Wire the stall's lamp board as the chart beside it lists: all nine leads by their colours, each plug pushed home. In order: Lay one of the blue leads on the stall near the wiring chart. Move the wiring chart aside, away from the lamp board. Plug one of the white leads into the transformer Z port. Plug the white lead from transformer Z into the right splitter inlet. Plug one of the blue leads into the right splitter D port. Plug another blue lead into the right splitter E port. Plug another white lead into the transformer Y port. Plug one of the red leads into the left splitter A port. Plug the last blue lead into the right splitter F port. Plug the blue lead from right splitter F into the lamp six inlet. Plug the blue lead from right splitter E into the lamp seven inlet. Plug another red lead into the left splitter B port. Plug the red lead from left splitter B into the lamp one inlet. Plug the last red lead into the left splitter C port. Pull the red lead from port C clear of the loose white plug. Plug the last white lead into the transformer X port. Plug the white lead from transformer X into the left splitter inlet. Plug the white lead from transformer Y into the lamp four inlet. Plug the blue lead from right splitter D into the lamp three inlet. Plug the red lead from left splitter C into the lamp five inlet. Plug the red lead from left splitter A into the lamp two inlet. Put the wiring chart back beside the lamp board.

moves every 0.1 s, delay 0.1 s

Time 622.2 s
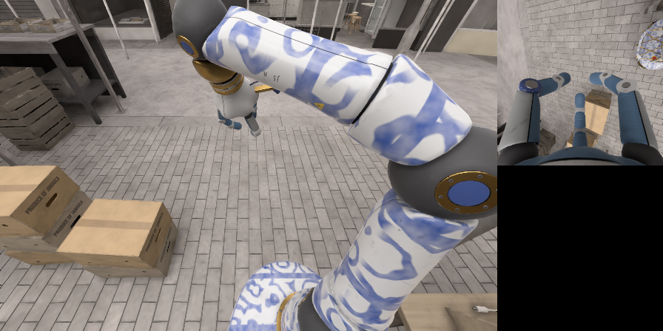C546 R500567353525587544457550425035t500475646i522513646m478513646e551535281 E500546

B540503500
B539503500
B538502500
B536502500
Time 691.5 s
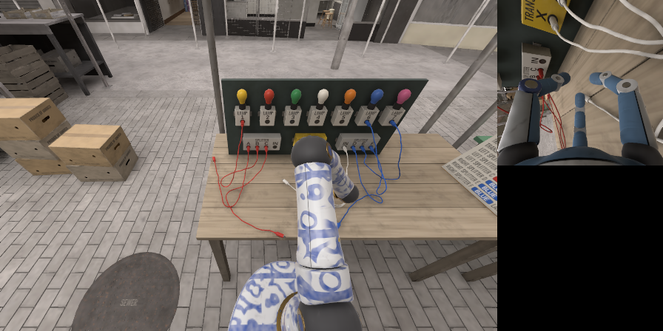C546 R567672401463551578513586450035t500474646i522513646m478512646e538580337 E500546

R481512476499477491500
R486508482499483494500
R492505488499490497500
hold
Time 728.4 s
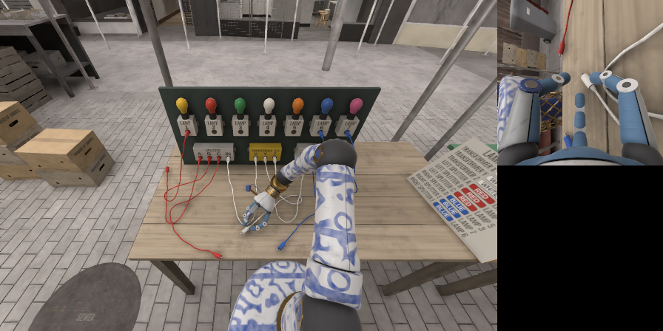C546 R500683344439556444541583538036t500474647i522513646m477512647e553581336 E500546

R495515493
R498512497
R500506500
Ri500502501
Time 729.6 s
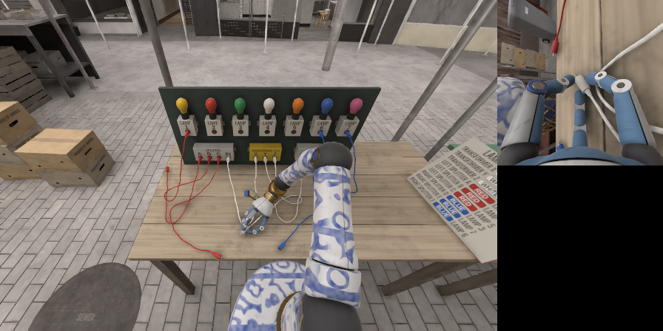C546 R499688342439556444541583538018t500484647i517507647m485508646e553585337 E500546

Rt500505500i494499500m504498500
Rt500505500i494499500m504498500
Rt500505500i498501499m500501500
Rt500505500m500501500
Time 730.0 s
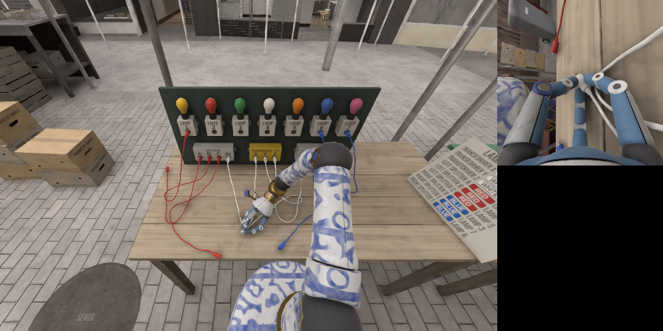C546 R499688342439556444541583538012t500490647i515506648m486507647e553585337 E500546

Rt500505500
Rt500505500
Rt500502499i496500499m504498499
Rt500504497i493498497m507496497
hold
R496500497t500504498i493498498
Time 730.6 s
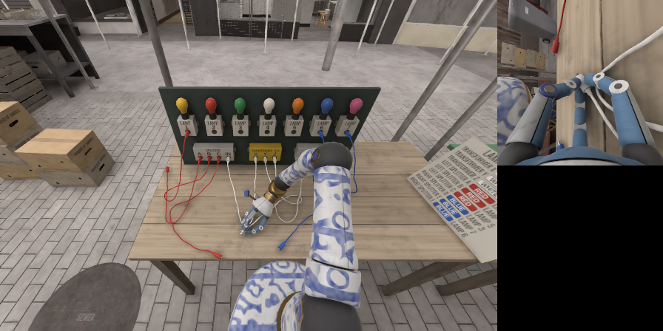C546 R499688342439556444541583538009t500494646i515506646m487507647e553585337 E500546

R489500493
R483499489
R481499487
R486499490t500501499i495499498m504499498
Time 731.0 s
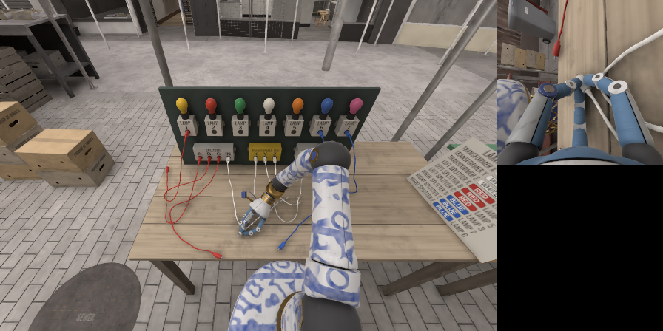C546 R493688338439556444541583538007t500495646i514506647m487506647e551583337 E500546

R493500495t500492500i501502499m499502499
Rt500484501i506505500m493505500
Rt500481501i508506500m491506500
Ri508506500m491506500
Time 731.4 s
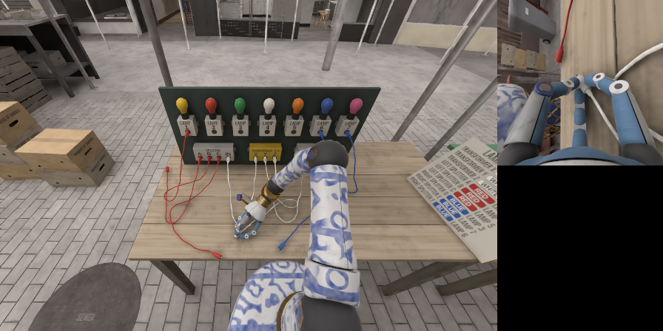C546 R491688337439556444541583538020t500484647i517509646m484509646e550583337 E500546

Ri504503500m495503500
Ri503503501m497503501
Ri503503501
hold
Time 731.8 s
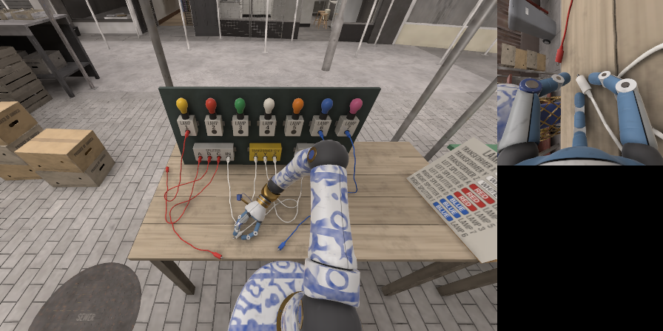C546 R491688337439556444541583538034t500474647i522512646m478512646e550583337 E500546

Ri503503501m498503501
Ri503504501
hold
Rm498504501
R501500502500502500500i503504501
R501500504500508500500
R501503504500509500500i503504501m498504501
R501508503i502504501
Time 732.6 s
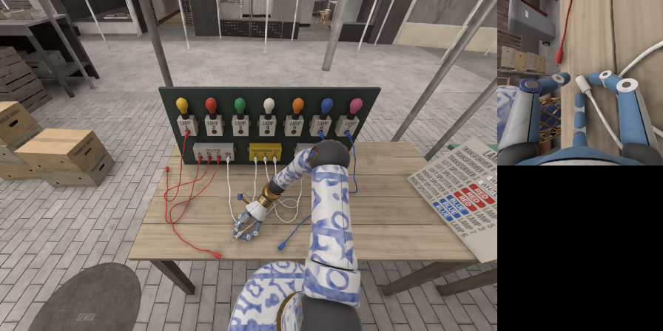C546 R491688338435556448543583535036t500474647i523512646m477512647e553582336 E500546

R500511501
R500509501500501499500t500505500i496503501m504502501
Ri496504502m505504502
Rt500505500i495505502m506505502
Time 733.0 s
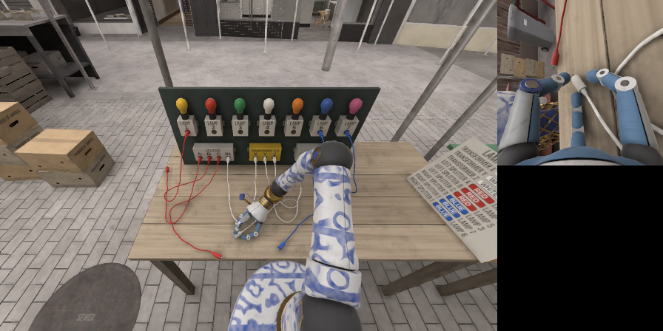C546 R492689339434556450545583534031t500477647i522505645m476505646e553583337 E500546

Rt500505500i494505501m507505501
Rt500505500i493505501m508505501
Rt500505500i493505501m507504501
Rt500505500i493504501m507504501
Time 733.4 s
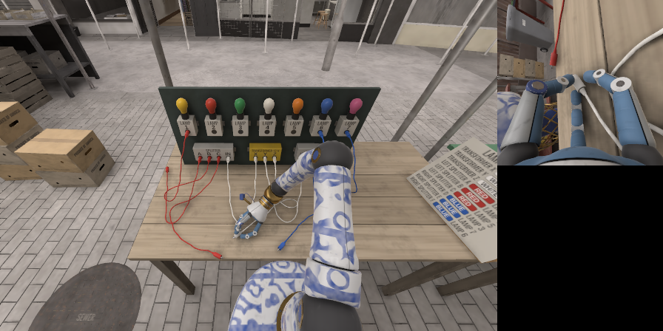C546 R492690339434556450545583534020t500483647i519502646m482503646e553583337 E500546

Rt500505500i492504501m507503501
Rt500500499i492504500m502506500
Rt500500499i492503500
Rt500505498i494503498m507503498
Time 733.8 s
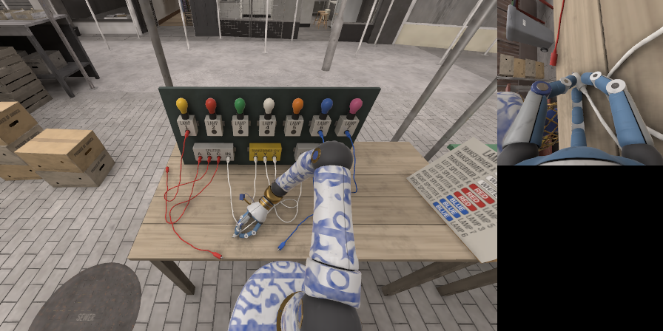C546 R492690339434556450545583534014t500485647i514501647m485502646e553584337 E500546

Rt500508498i492502497m510501498
R499499498
R499491499
R499480499
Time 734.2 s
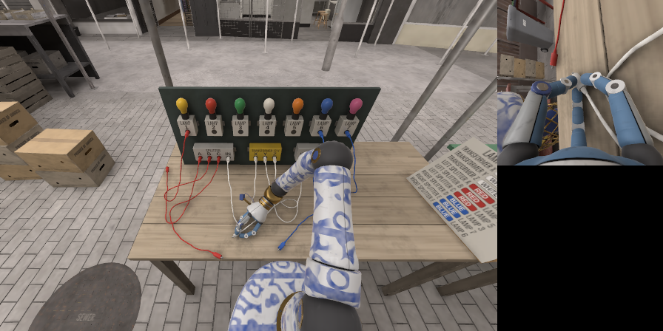C546 R492689339434556450545583534011t500488647i514503647m486504647e553582336 E500546

R500468500
R500461500
R500459500
R500459500
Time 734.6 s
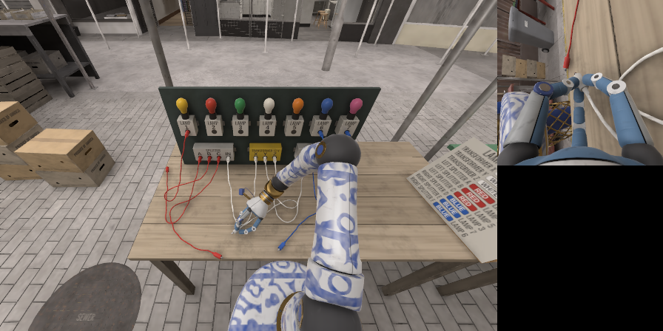C546 R492676339434557450545582534010t500490646i514505647m486505647e552570330 E500546

R501459500
R500468500
R500484500
hold
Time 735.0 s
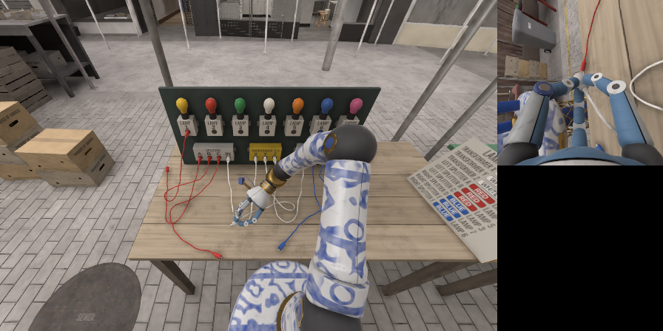C546 R492661339434557451545582534010t500490646i514505647m486505647e551562324 E500546

hold
hold
R499500501
R497501506500503501500e506503501
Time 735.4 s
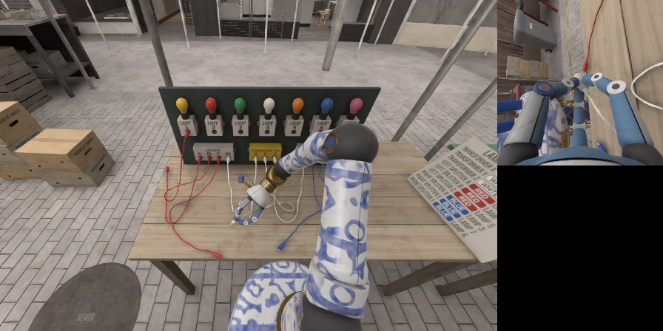C546 R492661339434556450545583534010t500490646i514505647m486505647e551562324 E500546

R494503515500510500500e513506502
R493504526500518500500e519508501
R491503537500525500500e524508500
R492500545500530501500e530508497
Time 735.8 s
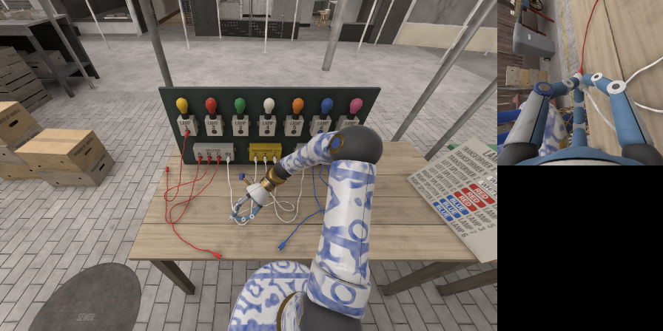C546 R489662347426556462550583525010t500490646i514505647m486505647e558565324 E500546

R495496551500534501500e534507493
R500492553500537501500e537507488
R504487553500538500500e539507485
R509484550501538500500e541509483
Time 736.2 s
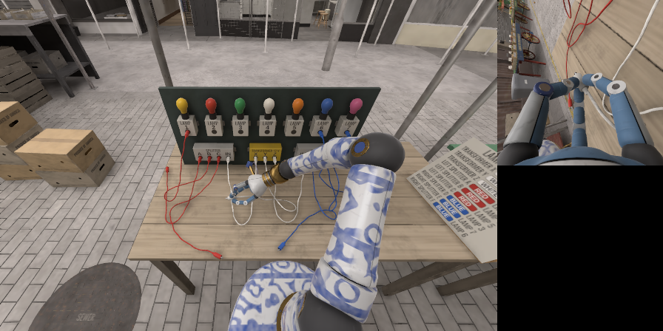C546 R487660369417555500555583499010t500490646i514505647m486505647e572568321 E500546

R513481546501537501500e542513483
R516480541500535501500e542520484
R519478537500535500500
R523475536501535500500e528518488
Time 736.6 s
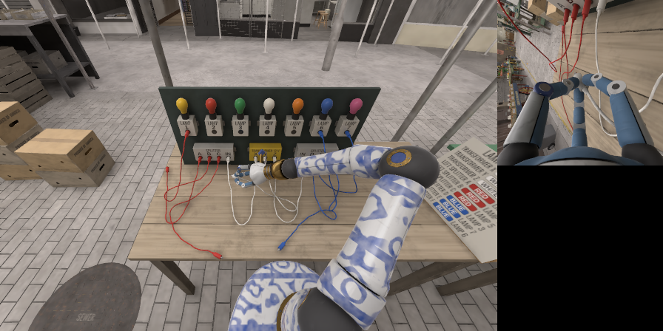C546 R492653388427555540548583473010t500490646i514505647m486505647e587574315 E500546

R525474531501533500500e511501491
R524474527501530501500e492481492
R523475522501528500500e476465491
R523475519501527500500e465457489
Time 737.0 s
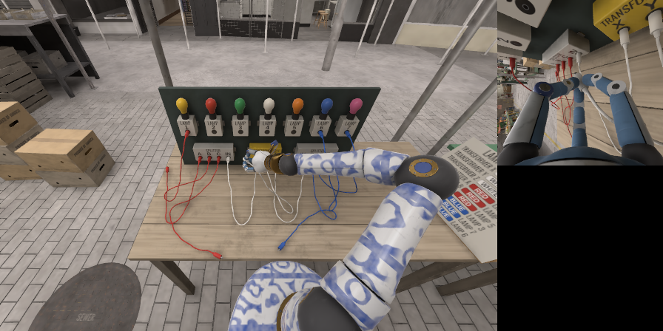C546 R503643402451554568531584455010t500490646i514505647m486505647e585567311 E500546

R524474516501526500500e460457487
R525474513501525500500e459461485
R525475510501523499500e462467485
R523477507501520499500
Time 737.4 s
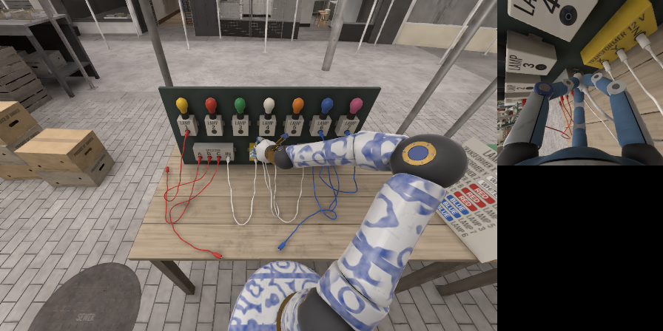C546 R514632408478553582513585449010t500490646i514505647m486505647e570552305 E500546

R519481505500517500500
R514486503500512500500
R507491501500507499500
R504496500500504499500
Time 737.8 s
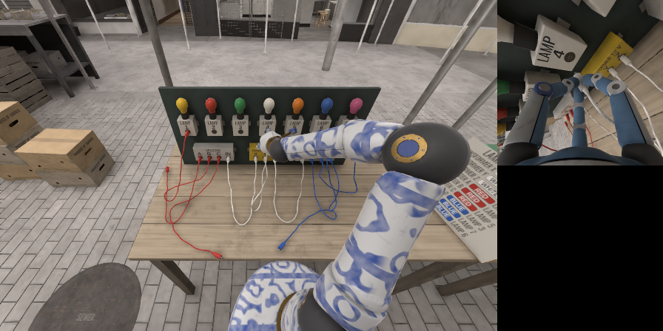C546 R521624410496552585502585448010t500490646i514505647m486505647e563547302 E500546

hold
Rm509497496
hold
hold
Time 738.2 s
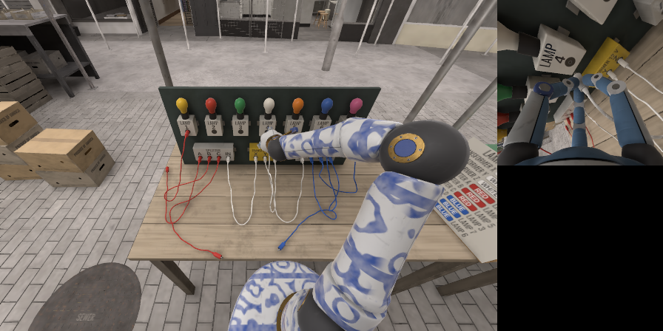C546 R522624410497552585502585448010t500490646i514505647m486505647e563546302 E500546

hold
hold
hold
hold
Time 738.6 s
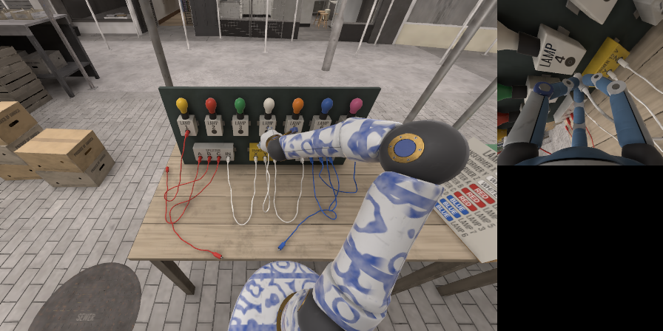C546 R522624410497552585502585448010t500490646i514505647m486505647e563546302 E500546

hold
hold
hold
hold
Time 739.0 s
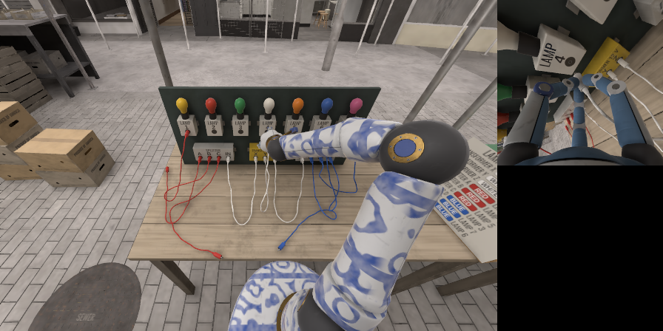C546 R522624410497552585502585448010t500490646i514505647m486505647e563546302 E500546

hold
hold
Rt500502499
hold
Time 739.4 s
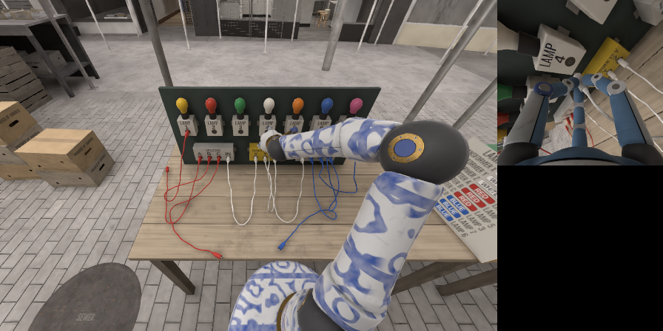C546 R522624410497552585502585448010t500490646i514505647m486505647e563546302 E500546

hold
R500500501
R500501506500499500500t500504498i488496495m512496494
R501501512t500505497i488496494m513495493
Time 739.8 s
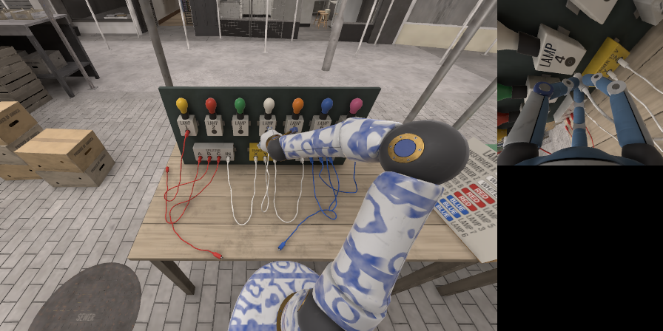C546 R522624411497552585502585448010t500490646i514505647m486505647e563547302 E500546

R502501515499499500500i487496494
R502501514499499500500
R501501508t500504498
R501500503
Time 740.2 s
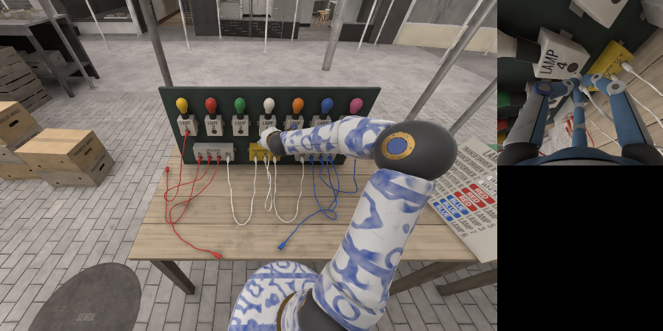C546 R522625416496553584503585447009t500491645i514504647m487505647e563549306 E500546

hold
hold
hold
Rm513496494
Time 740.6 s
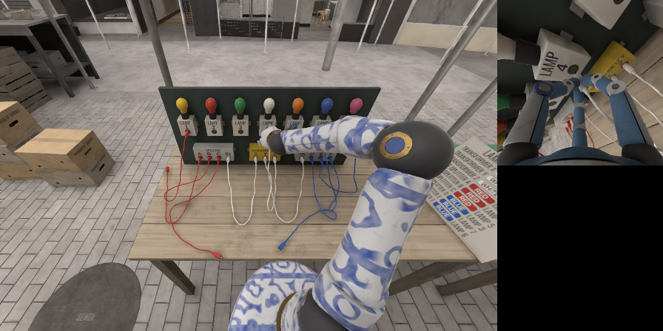C546 R522625416496553585503585447009t500491645i514504647m487505647e563549306 E500546

hold
hold
hold
R500500503501500500500
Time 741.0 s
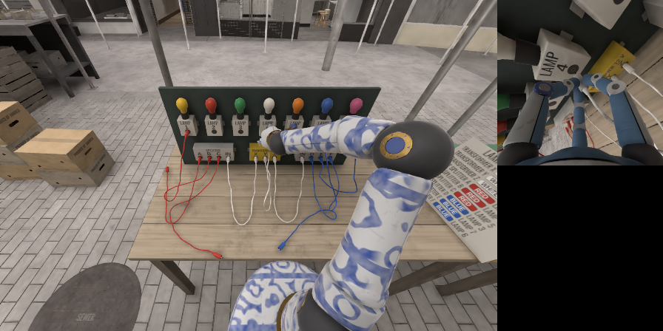C546 R522625417496553585503585447009t500491645i514504647m487505647e563549306 E500546

R500500506502501500500
R500500507
R500500505
R500499504
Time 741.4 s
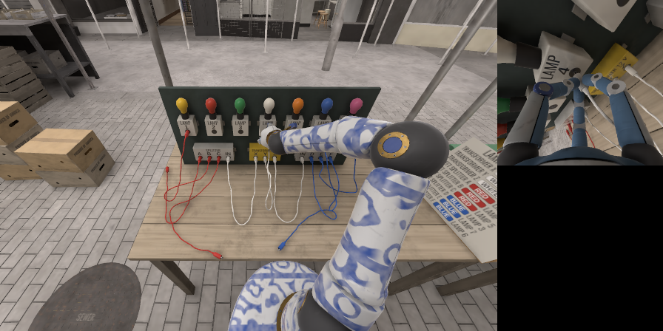C546 R522625419496552585502586448009t500491645i514505647m487505647e563551307 E500546

R500499503t500503499
R500500503
hold
hold
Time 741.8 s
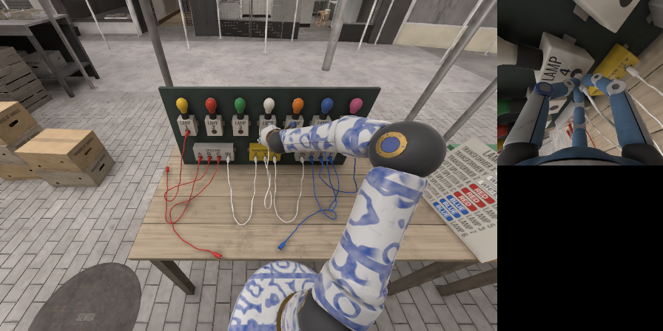C546 R522625420496552585502586448009t500492645i513505647m487505647e563551308 E500546

hold
Ri487496493
Rt500502499
Rt500503498i485495492m515495492
R501500502500499500500t500504498i484494492m516494492
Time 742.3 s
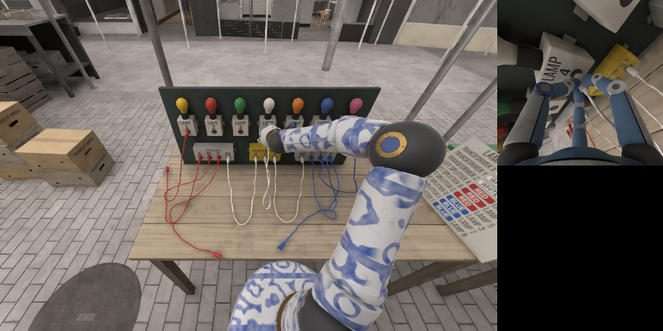C546 R522625420496552585502586448008t500492645i513505647m487505647e563551308 E500546

R501499502500498500500
R501499503
R500499504
R500500505
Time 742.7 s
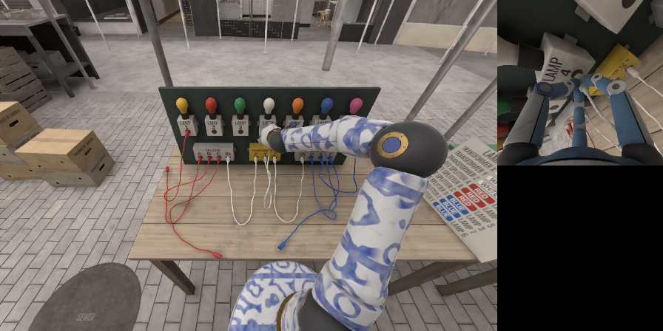C546 R522624420495552585503585448008t500492645i513505647m487505647e563551308 E500546

R501500505
hold
hold
R500500502t500502499i492497496m508497496
R500500500t500499500i499500500m501500500
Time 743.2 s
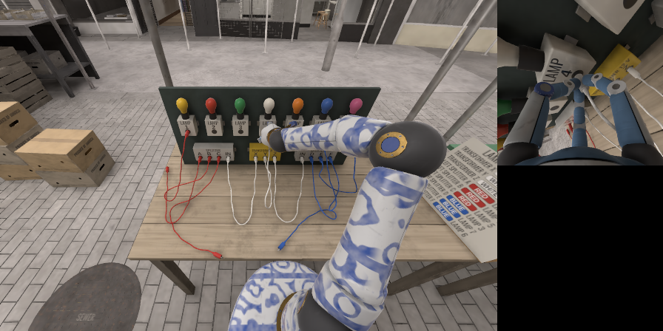C546 R522624420495552585503585448008t500492645i513505647m487506647e563551308 E500546

Ri501500500m499500500
Rt500498500i501501500m499501500
Rt500498500i501501499m499501499
R501501500501501500500t500497500i502501499m498501499
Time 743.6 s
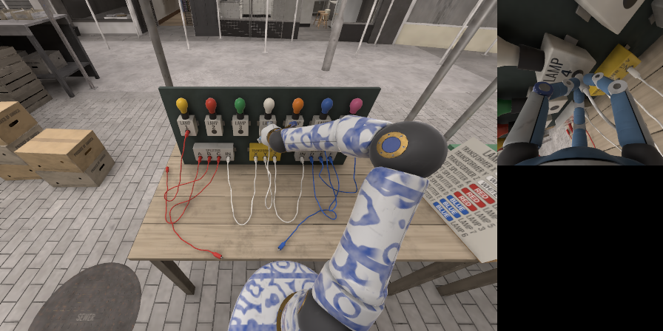C546 R522624420495552585503586448013t500490645i515506647m485507647e563551308 E500546

R501504499505502500500t500490501i507505500m493505500
R500508499510504500500t500487501i507506500m493505500
R499509500513505500500t500489501i505505500
R499508500514505500500t500494501m498502500
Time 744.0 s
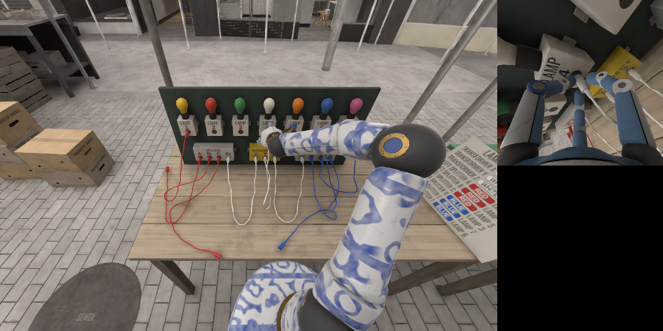C546 R523627420499542591501591458031t500478646i521511646m479511647e568556312 E500546

R499504499510503501500i500501500
hold
R500500500501500500500t500499500
hold
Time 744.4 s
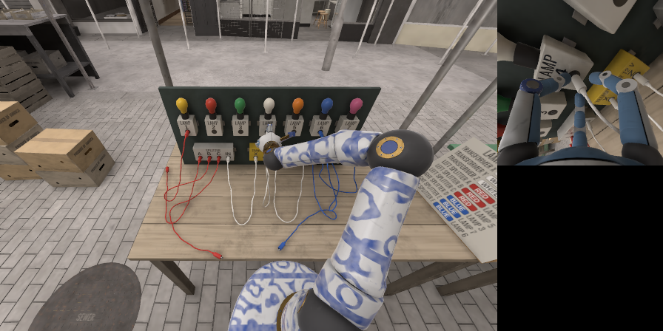C546 R522628420501534594499594466034t500475646i522512646m478512647e570560315 E500546

hold
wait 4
Rt500505500i496498500m505498500
hold
Rt500505500i496498500m505497500
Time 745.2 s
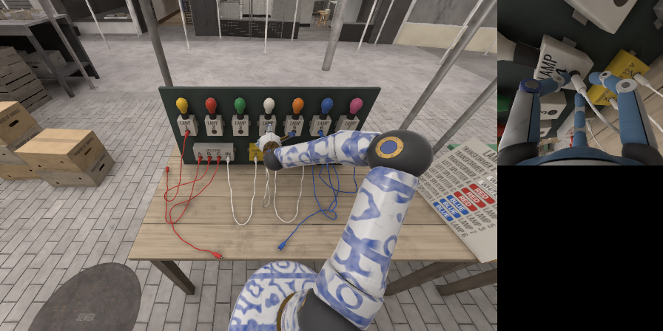C546 R522628420501534594500594466027t500478646i519511646m481511647e570560315 E500546

Rt500505500i496498500m505497500
Rt500505500i496498500m505497500
Rt500505500i496498500m505497500
Rt500505500i496498500m505497499
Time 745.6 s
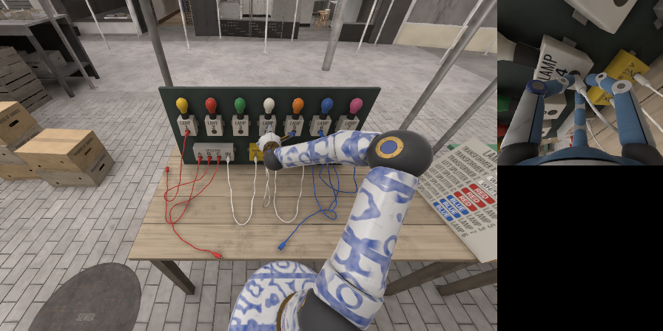C546 R522628420501534594500594466018t500483647i516509647m486508647e570560315 E500546

Rt500499500i496498500m501499499
Ri496498500
Rt500507497i493496496m509495495
Rt500519491i481489487m523487486
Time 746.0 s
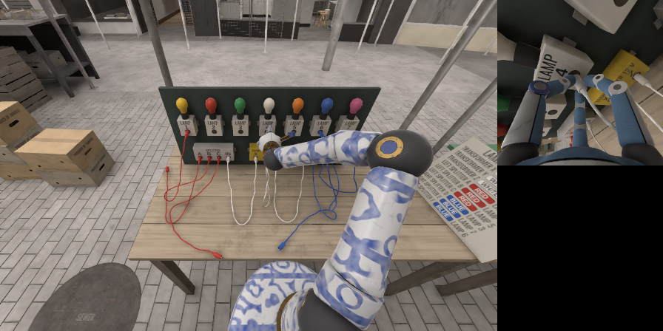C546 R522628420501534594500594466014t500484647i512507647m487507647e570560315 E500546

Rt500523488i477487483m527485482
R500500500497500500500
R500499501493500500500t500523487i474486481m528484479
R500498503493499500500t500525485i472484477m531482475
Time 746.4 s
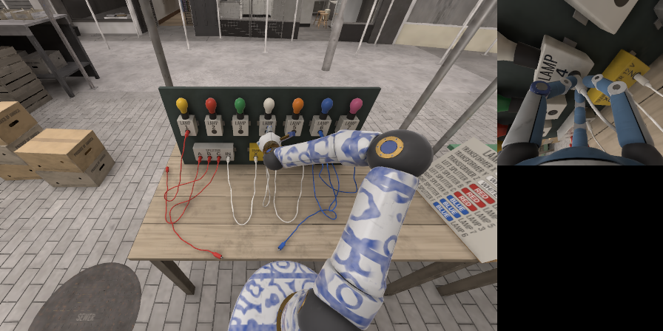C546 R522627420501536593500593464011t500486646i512506646m488507646e568558314 E500546

R500500507t500527483i469483474m533481472
R500501511
R500502514t500525484m533480472
R500501514499500500500i469481474
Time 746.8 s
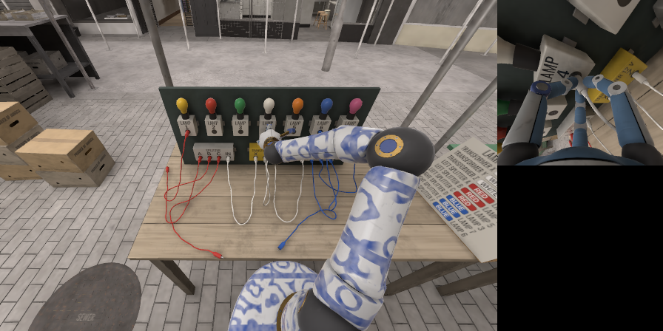C545 R522627423500540592500592460010t500488645i511508646m489508646e567558315 E500546

R500502511498500500500
R500502507
R500503501
R500503499501500500500
